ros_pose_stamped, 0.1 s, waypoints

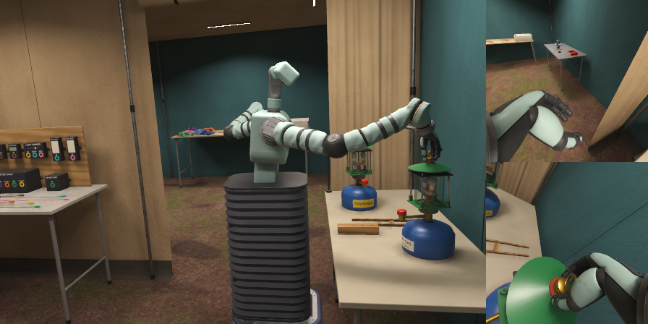R 619 -374 359, -1 1 -100, 76 65 0, 31, tips 13 17 105, 18 61 105, 3 61 105. L -2 621 388, 65 -19 -74, -8 -98 19, 30, tips 13 -18 104, 18 -61 105, 3 -60 105. Base. Camera 199 -1804 638, -18 97 -18, 98 17 -7
right_pose: {position: {x: 0.6195, y: -0.3745, z: 0.3588}, orientation: {x: -0.420, y: -0.908, z: -0.001, w: 0.005}}
right_gripper: {position: 0.0309}
right_thumb: {thumb_x: 0.0126, thumb_y: 0.0173, thumb_z: 0.1049}
right_index: {index_x: 0.0176, index_y: 0.0608, index_z: 0.1052}
right_middle: {middle_x: 0.0029, middle_y: 0.0608, middle_z: 0.1052}
left_pose: {position: {x: -0.0020, y: 0.6207, z: 0.3879}, orientation: {x: 0.933, y: -0.002, z: 0.346, w: 0.103}}
left_gripper: {position: 0.0301}
left_thumb: {thumb_x: 0.0128, thumb_y: -0.0179, thumb_z: 0.1043}
left_index: {index_x: 0.0178, index_y: -0.0607, index_z: 0.1052}
left_middle: {middle_x: 0.0034, middle_y: -0.0605, middle_z: 0.1054}
base: {forward: 0.0000, left: 0.0000, turn_left: 0.000}

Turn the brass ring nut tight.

right_pose: {position: {x: 0.6193, y: -0.3736, z: 0.3590}, orientation: {x: -0.377, y: -0.926, z: 0.000, w: 0.001}}
right_gripper: {position: 0.0308}
right_thumb: {thumb_x: 0.0128, thumb_y: 0.0174, thumb_z: 0.1049}
right_index: {index_x: 0.0185, index_y: 0.0607, index_z: 0.1053}
right_middle: {middle_x: 0.0029, middle_y: 0.0609, middle_z: 0.1052}
left_pose: {position: {x: -0.0024, y: 0.6218, z: 0.3873}, orientation: {x: 0.932, y: -0.001, z: 0.346, w: 0.105}}
left_gripper: {position: 0.0302}
left_thumb: {thumb_x: 0.0129, thumb_y: -0.0177, thumb_z: 0.1043}
left_index: {index_x: 0.0177, index_y: -0.0602, index_z: 0.1052}
left_middle: {middle_x: 0.0035, middle_y: -0.0610, middle_z: 0.1054}
base: {forward: 0.0003, left: -0.0009, turn_left: -0.001}
